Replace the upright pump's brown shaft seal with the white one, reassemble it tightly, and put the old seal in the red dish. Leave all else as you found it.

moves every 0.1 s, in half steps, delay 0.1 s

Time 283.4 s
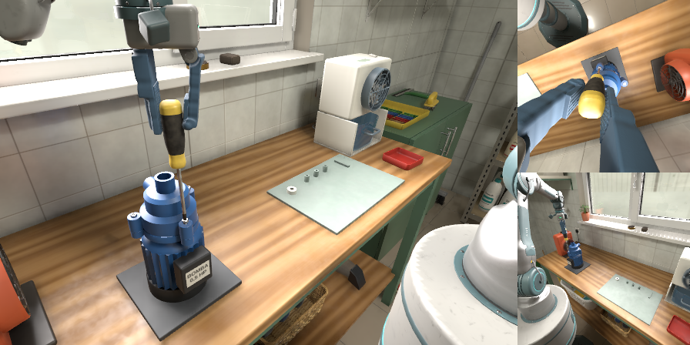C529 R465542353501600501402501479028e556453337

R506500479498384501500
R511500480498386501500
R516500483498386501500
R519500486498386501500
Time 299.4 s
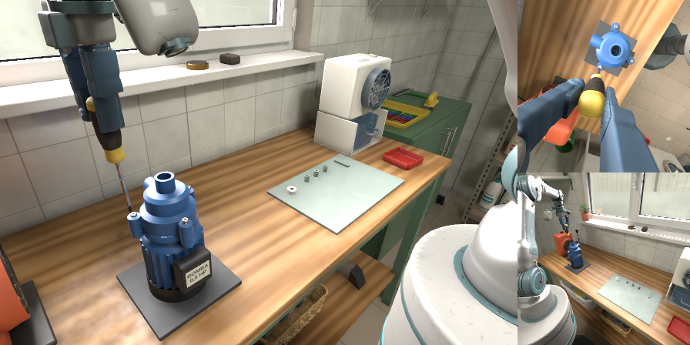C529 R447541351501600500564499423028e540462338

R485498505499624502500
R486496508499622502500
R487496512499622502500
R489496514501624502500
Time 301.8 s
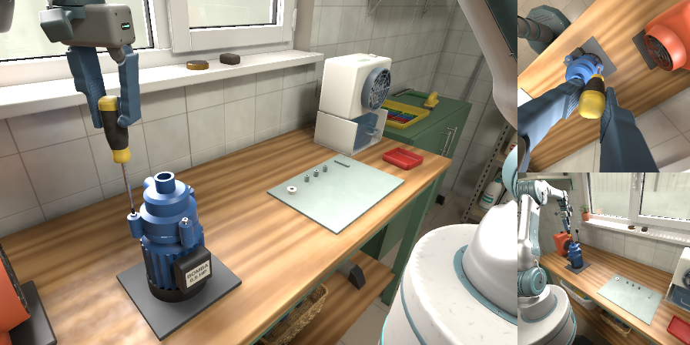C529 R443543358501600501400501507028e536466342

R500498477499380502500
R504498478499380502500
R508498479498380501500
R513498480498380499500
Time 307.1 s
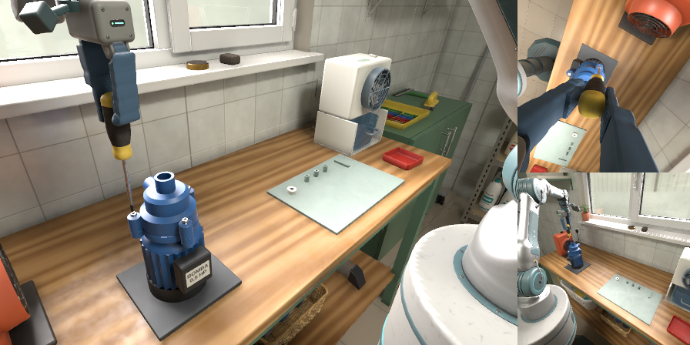C529 R445541360500600500420500560028e539464342

R504508499500498500500
R499506498500484500500
R494502495500464500500
R488500489500428500500
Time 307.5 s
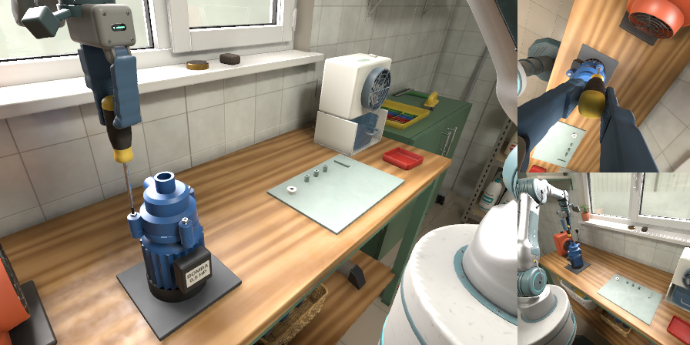C529 R445543360501600500416501555028e537465342

R487500485501398502500
R490500480501382502500
R494500479499380502500
R500500479499380502500
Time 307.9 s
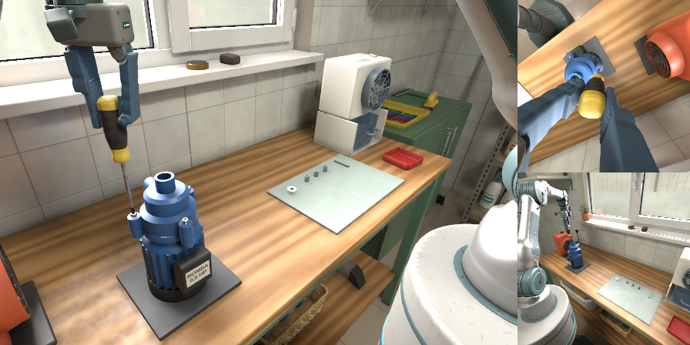C529 R443543357502600501400502496028e535467341

R504500478497380503500
R508500479498380501500
R513500480498380501500
R516500485498380501500
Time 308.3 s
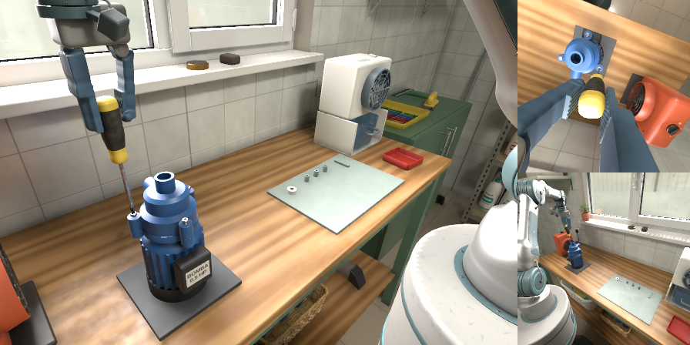C529 R443543354500600501438501421028e536466339

R519500488498380499500
R522500491499380498500
R524500495499380498500
R525500499501382498500
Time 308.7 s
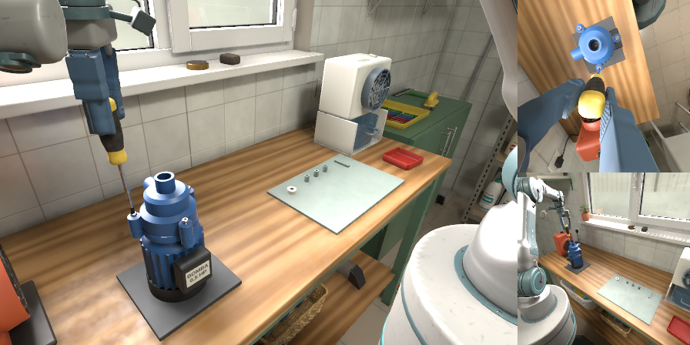C529 R446543351499600500520500402028e540463338

R523500506501382498500
R519500509503382497500
R519500513503380497500
R515500516504380499500
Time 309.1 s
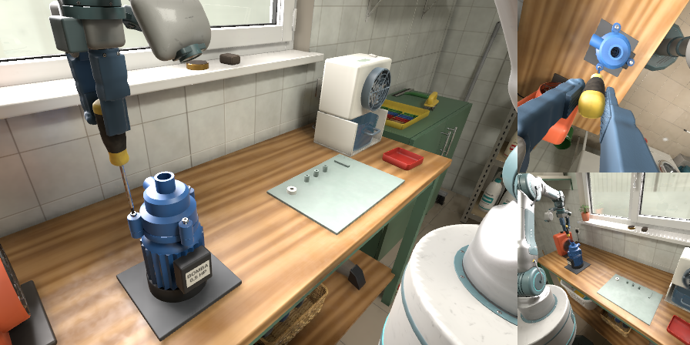C529 R450542352499600499588500452028e543461339

R512500519504382499500
R506500521504382499500
R502500520504382501500
R499500517504380501500
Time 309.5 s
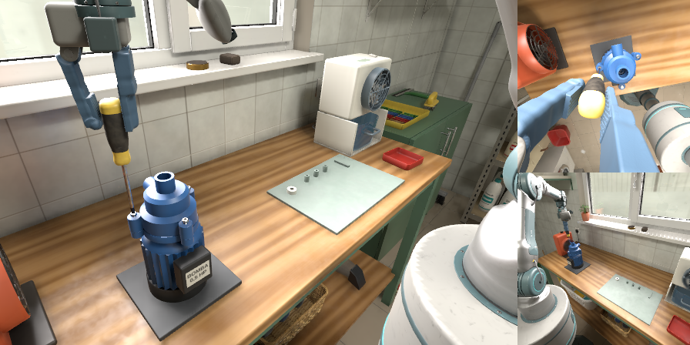C529 R452542356501600498589500545028e544460341

R495500512504388501500
R495500506504430501500
R500500500502474501500
hold
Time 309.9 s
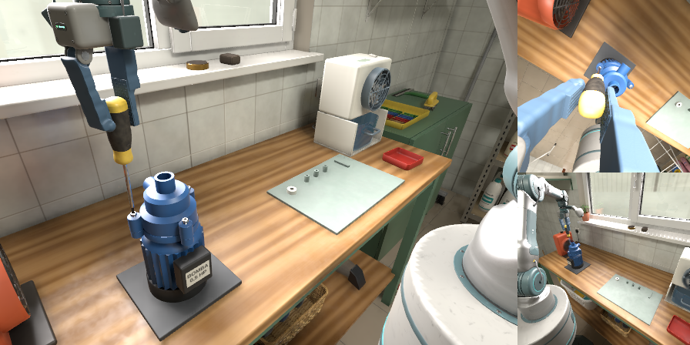C529 R450542358501600499544500590028e543461341

hold
R501492498501510502500
R503486495501526502500
R507486488501564502500
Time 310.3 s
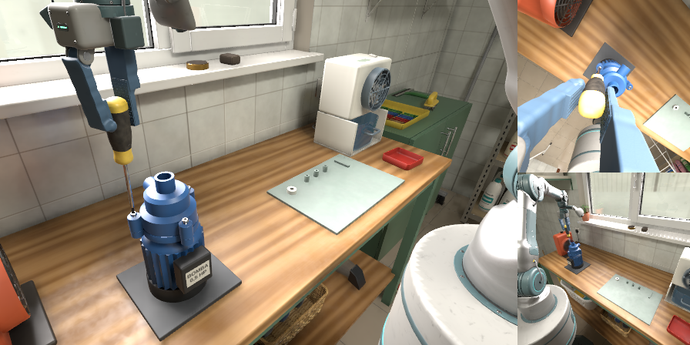C529 R451542358501600500546500589028e543461341

R513490480501600502500
R510494476498618501500
R501496477498622501500
R494498481498622499500
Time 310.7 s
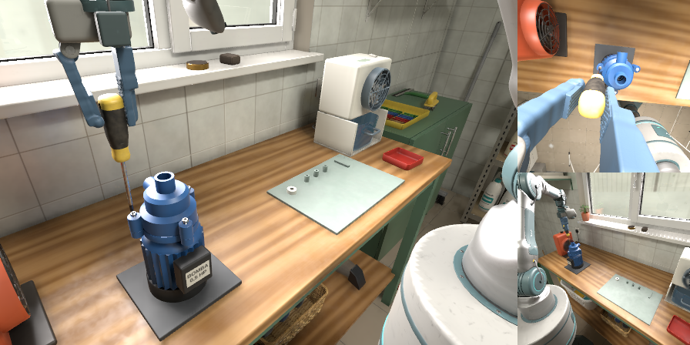C529 R452541354500600500594500535028e545460339

R491498482498624501500
R487498485498624501500
R484496488498622501500
R484496494498622501500
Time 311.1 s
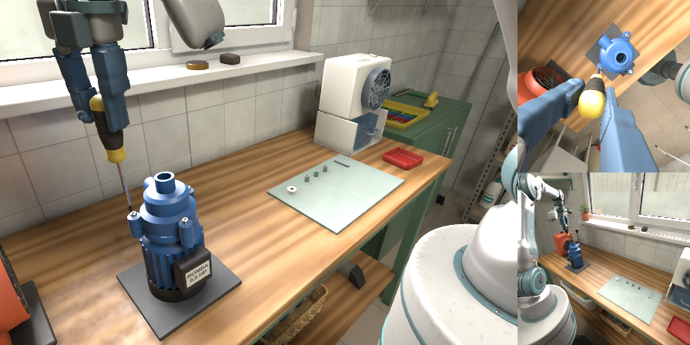C529 R449541352500600500591500458028e543461338

R483496499499622502500
R484498503499624502500
R485496506501624502500
R487496512501624502500
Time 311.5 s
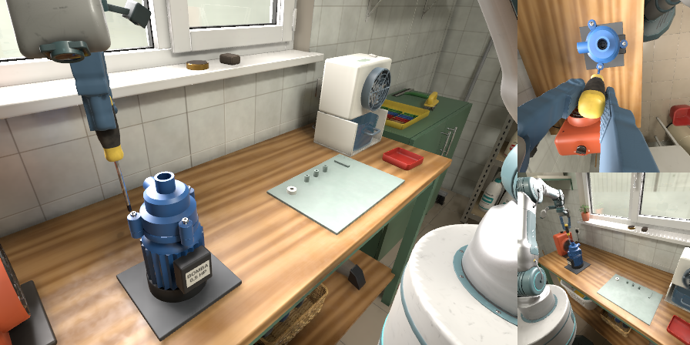C529 R445541351501600499525499403028e539464339

R490496515501622502500
R494496516499622502500
R499498517499624502500
R504498520501624502500
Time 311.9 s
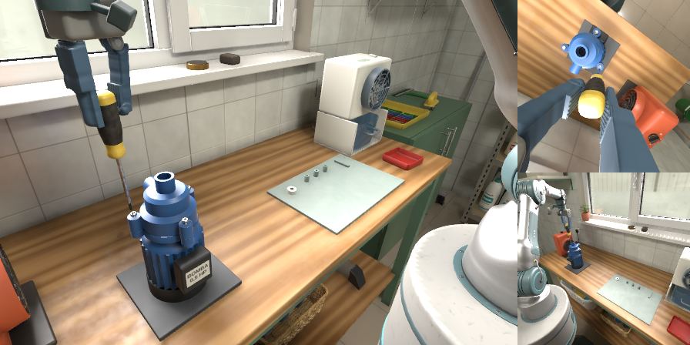C529 R442541355500600499431500427028e536466341

R506496521502622501500
R511496517501622502500
R514496513501622502500
R517498508500612500500
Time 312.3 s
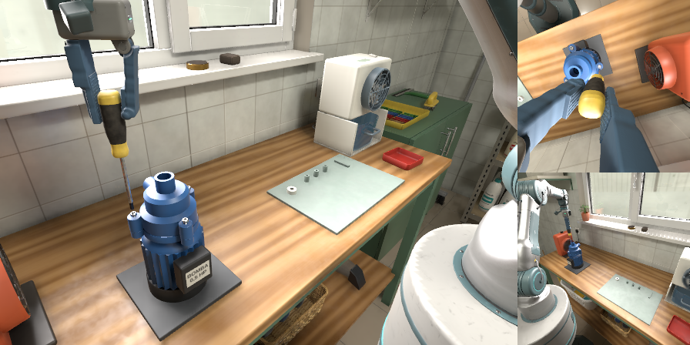C529 R443541359500600499400500497028e537466342

R515498502502596499500
R510498499502558499500
hold
R504498499500502500500
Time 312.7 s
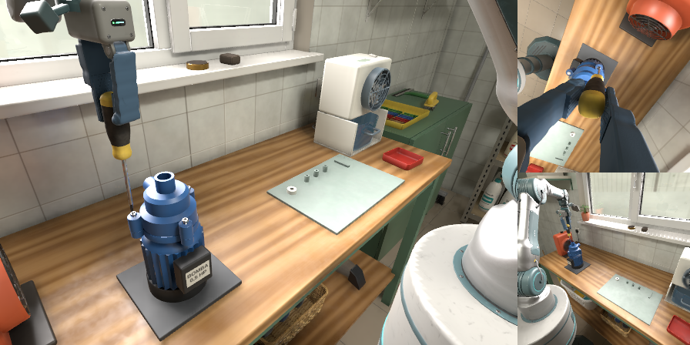C529 R445541360500600500420500560028e539464342

hold
R504498499500502500500
R504502499
R504506499500498500500
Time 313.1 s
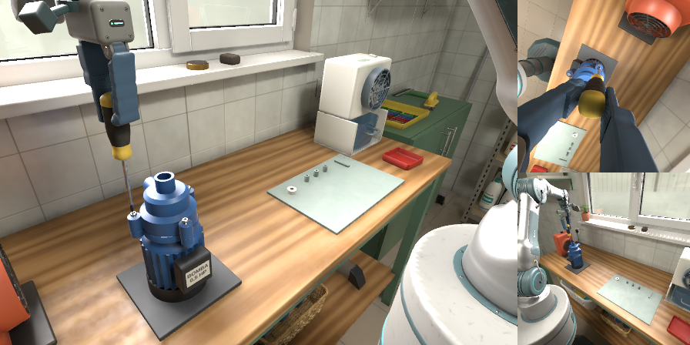C529 R445541360500600500421500561028e538464342

R501506498500484500500
R494502495500464500500
R489500491500428500500
R487500485501398502500
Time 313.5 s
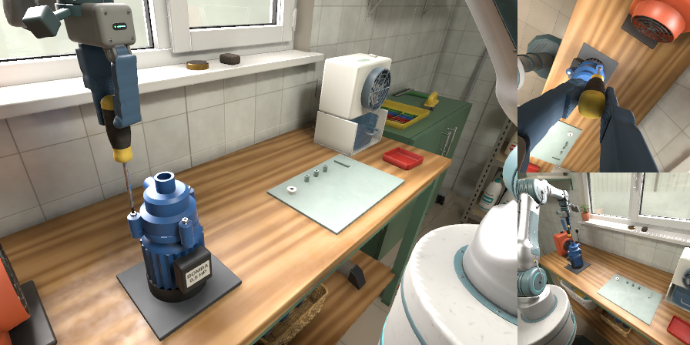C529 R444542359501600500411501546028e536466342

R490500480501382502500
R496500478499380502500
R500500479499380502500
R505500480497380503500
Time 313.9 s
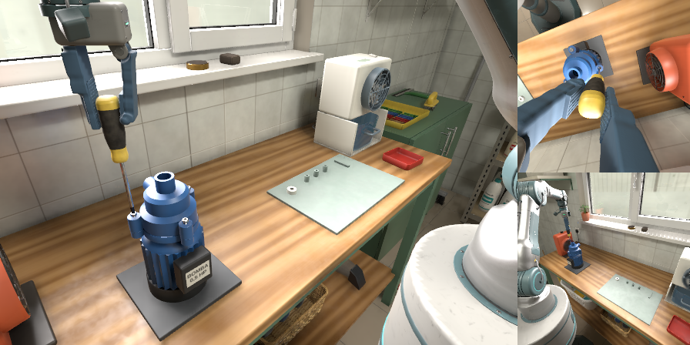C529 R442542356502600501403502475028e535467341

R508500479498380501500
R511500480498380501500
R516500483498380501500
R519500488498380501500
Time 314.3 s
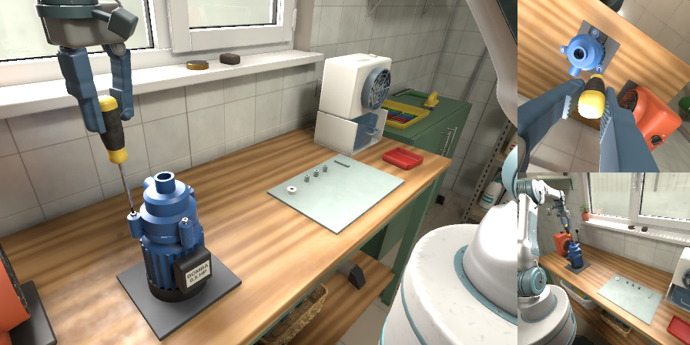C529 R443542353500600501456501410028e537465339

R522500491498380499500
R524500495499380498500
R523500500501380498500
R522500504501382498500
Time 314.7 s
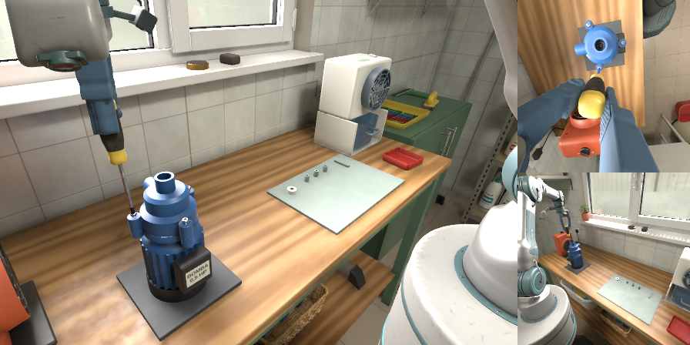C529 R447542351499600500541500409028e541462338

R522500510501382498500
R519500513503380497500
R515500516504380499500
R511500517504382499500
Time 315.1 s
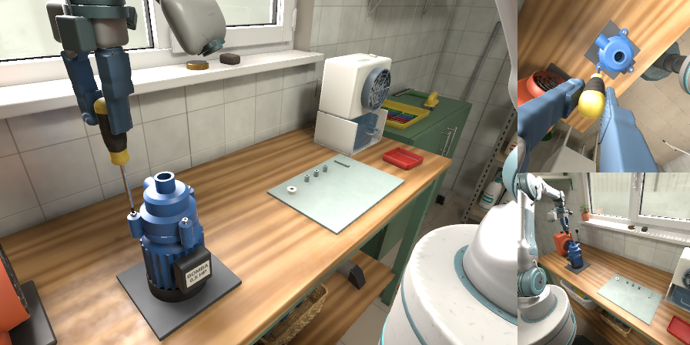C529 R451542353499600498596500472028e544460339

R506500521504382501500
R502500520504380501500
R496500516504380501500
R495500512504390501500
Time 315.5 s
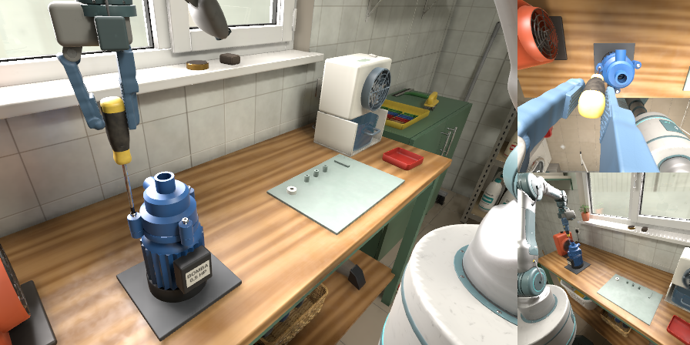C529 R452542357500600498584501555028e544460341

R497500505504430501500
R500500500503472503500
hold
hold
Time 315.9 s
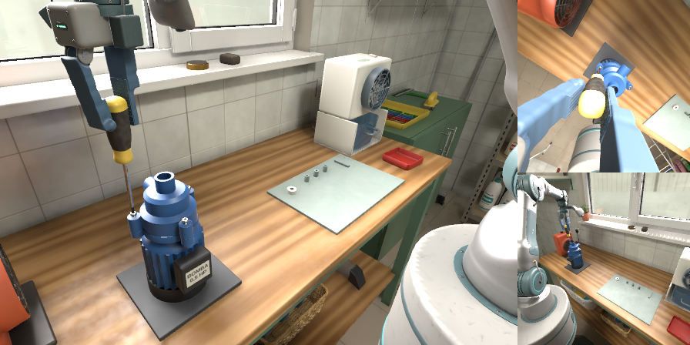C529 R451542358501600500544500590028e543461341

R502492499501510502500
R503486495501526502500
R509486487501564502500
R513490480501602502500
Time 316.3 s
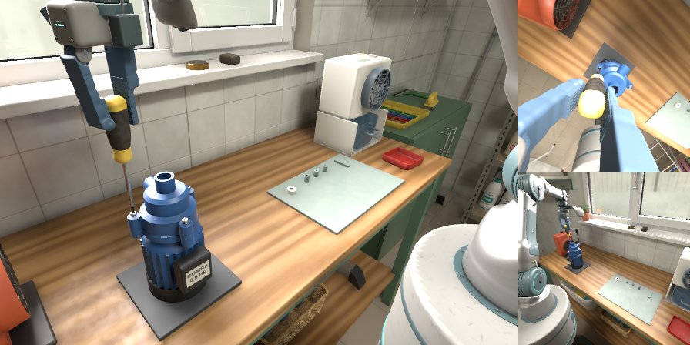C529 R450541358500600500551500586028e543461341

R510494476498620501500
R501496477498622501500
R494498479498622501500
R491498482498624501500
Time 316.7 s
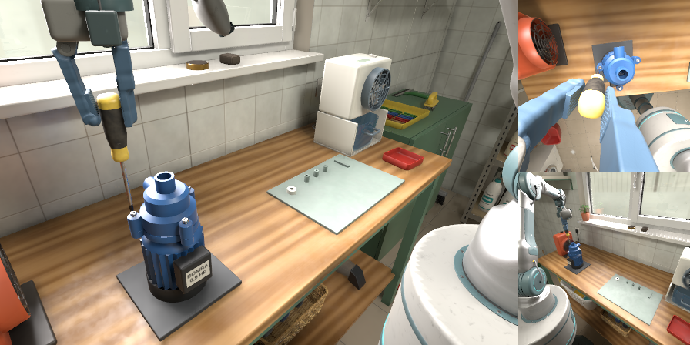C529 R451541354500600500599500513028e544460339

R487498485498624501500
R485496490498624501500
R484496494498622501500
R483496499499622502500
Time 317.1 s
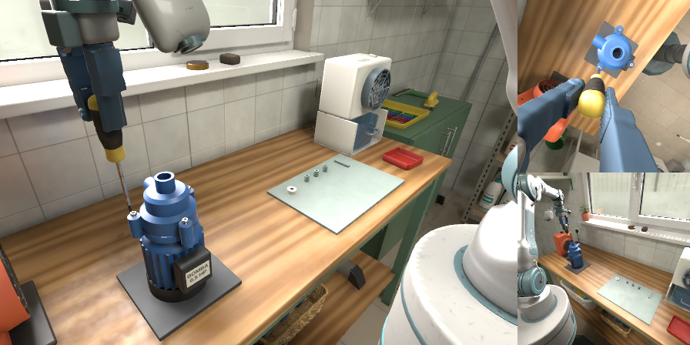C529 R448541351501600500579500439028e542462338

R484498503499624502500
R485496506499624502500
R486496510499622502500
R489498514501622502500
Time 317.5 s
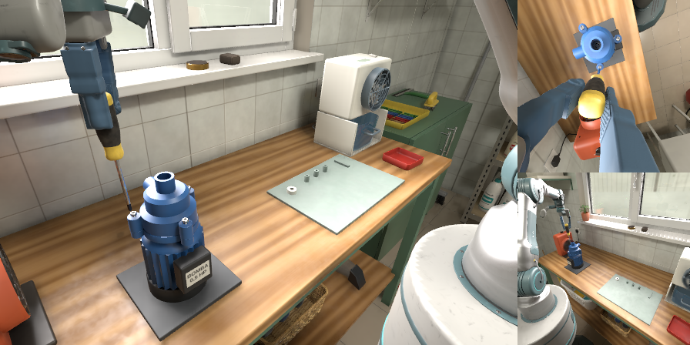C529 R444541352501600500502500400028e538464339

R494496516501624502500
R499496519501624502500
R504496520501624502500
R508498519501622502500
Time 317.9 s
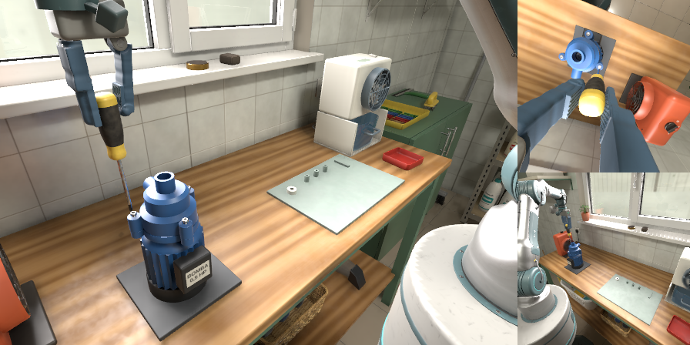C529 R442541355501600499423500436028e536466341

R511498517501622502500
R515496514501620502500
R515498508500612500500
R513500502502596499500
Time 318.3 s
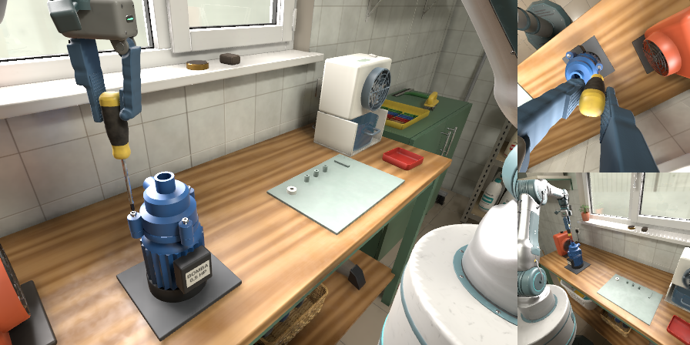C529 R444541359500600499402500519028e537465342

R510500499502558499500
hold
R503500497500502500500
hold
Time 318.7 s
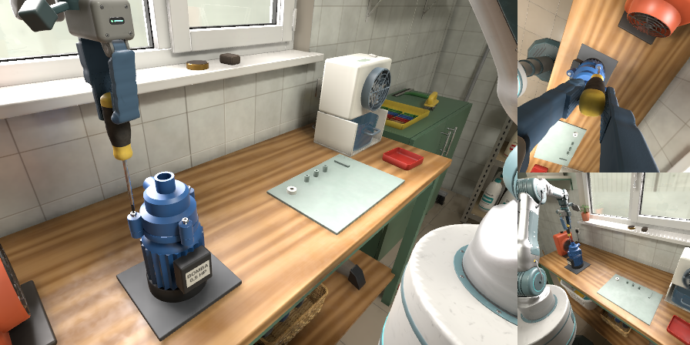C529 R445541360500600500421500561028e538464342

hold
R504496499
R504492499
hold
R503494497
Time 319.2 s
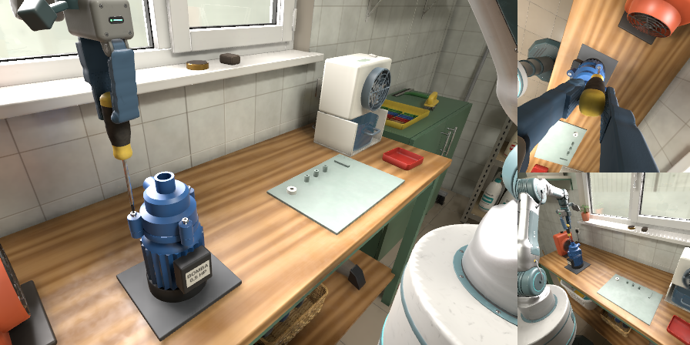C529 R445540360500600500421500561028e539464342

hold
R501496498500502500500
hold
hold
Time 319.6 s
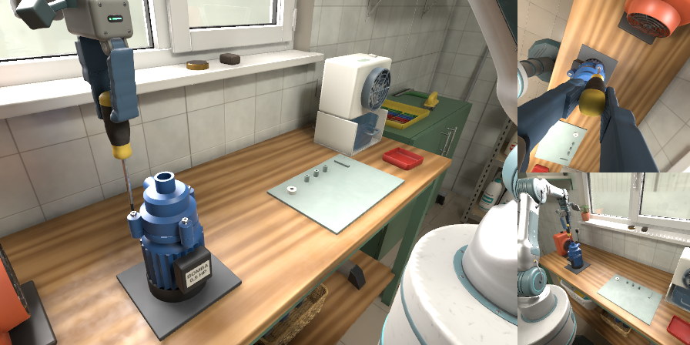C529 R445540360500600500421500561028e538464342

hold
R504504499
R504510499
R504508499
hold
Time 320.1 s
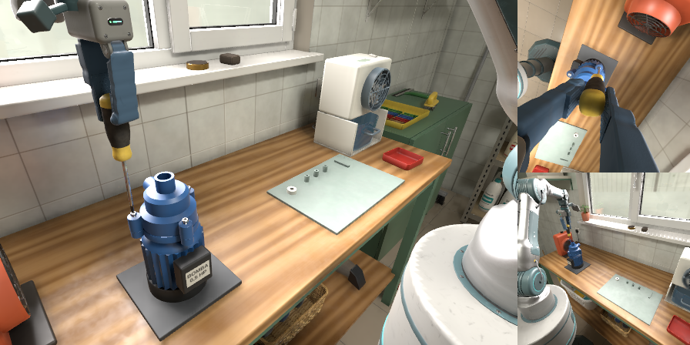C529 R445541360500600500421500561028e538465342

hold
R501500498500484500500
R496500495500462500500
R491500490500426500500
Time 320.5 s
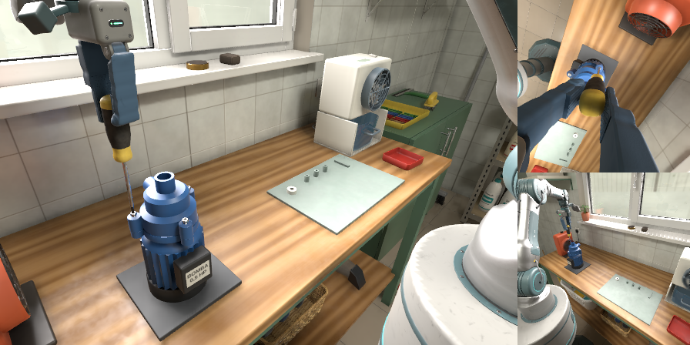C529 R445541360500600500419501558028e538465342

R489500484501398502500
R492500479501382502500
R496500478501380502500
R500500477499380502500
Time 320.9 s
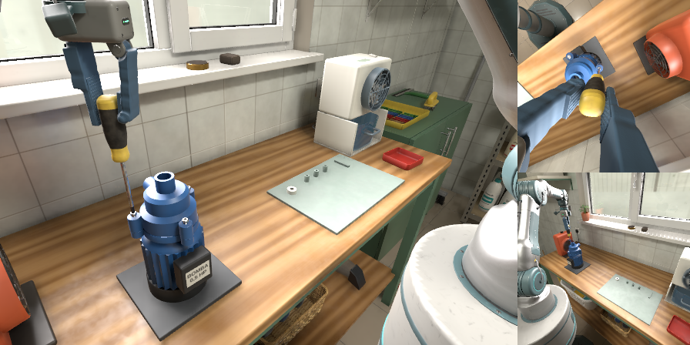C529 R443541357501600500400501497028e536466341

R505500480498380501500
R509500481498380501500
R513500481498380501500
R518500482498380501500
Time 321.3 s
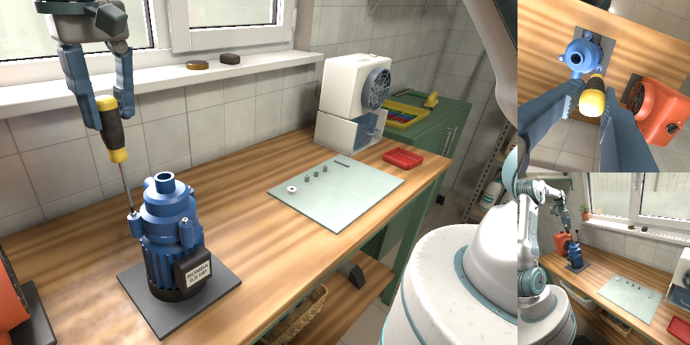C529 R443541353501600501438501422028e537466339

R521500486498380501500
R522500491499380498500
R524500495499380498500
R523500500501380498500
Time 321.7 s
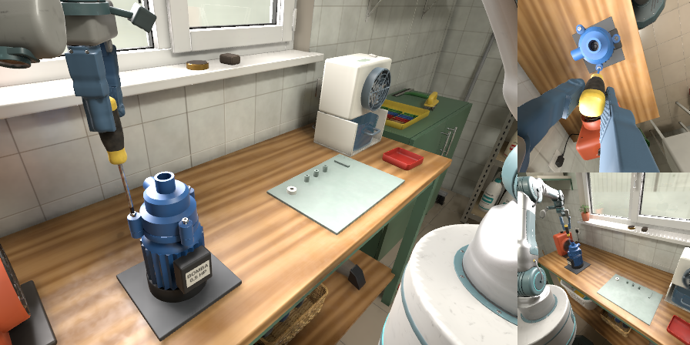C529 R447541351499600500530500405028e541462338

R523500506501382498500
R520500511501382498500
R519500513501382498500
R515500514502380499500
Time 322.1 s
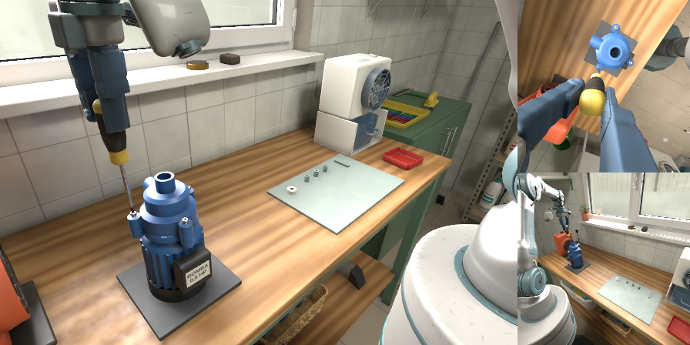C529 R450541352499600499588500452028e544460339

R511500517504380499500
R506500519504382499500
R501500518502382499500
R496500516502382501500
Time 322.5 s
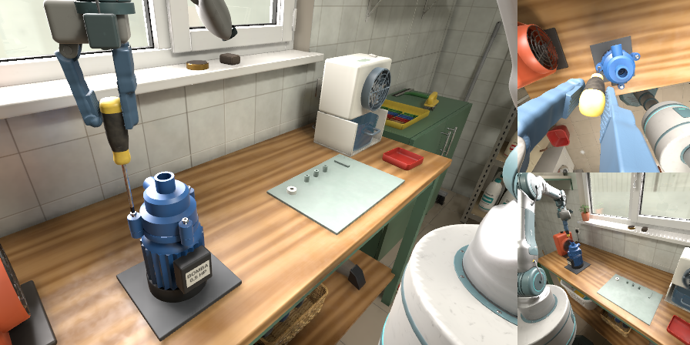C529 R452541356500600499594500535028e544460340

R495500512502388501500
R495500506502428501500
hold
hold
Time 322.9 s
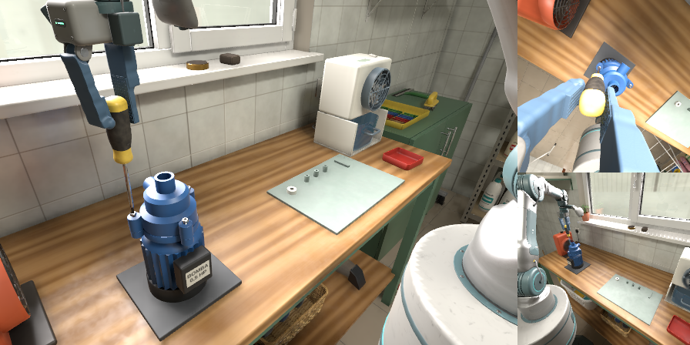C529 R451541358501600500544500590028e543461341

hold
R503492497501510502500
R505486494501524502500
R509486487501562502500
